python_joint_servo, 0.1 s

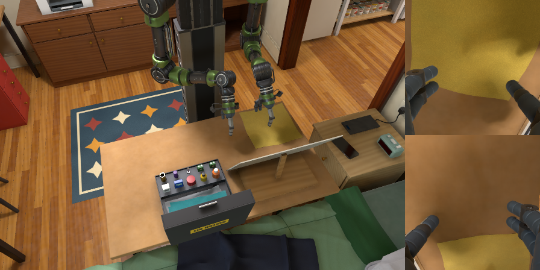R joints -45 -10 119 -31 -82 -132, 383 -11 91, 0 0 -100, -99 11 0, 91, tips 0 -55 146, 12 54 147, -12 54 147. L joints -14 -22 129 -14 -68 -159, 389 173 93, 0 0 -100, 99 10 0, 92, tips 0 55 146, 12 -54 147, -12 -54 147. Torso joints 674. Base. Camera 1284 -368 1198, -61 15 -77, 29 96 -4
right.servo_j([-0.783, -0.176, 2.079, -0.542, -1.428, -2.305])
right.gripper.move(0.091)
right.move_thumb(0.000, -0.055, 0.146)
right.move_index(0.012, 0.054, 0.147)
right.move_middle(-0.012, 0.054, 0.147)
left.servo_j([-0.242, -0.389, 2.255, -0.237, -1.194, -2.783])
left.gripper.move(0.092)
left.move_thumb(0.000, 0.055, 0.146)
left.move_index(0.012, -0.054, 0.147)
left.move_middle(-0.012, -0.054, 0.147)
torso.move(0.674)
base.move(0.000, 0.000, 0.000)

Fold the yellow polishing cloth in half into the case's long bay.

right.gripper.move(0.092)
base.move(-0.001, 0.006, 0.000)
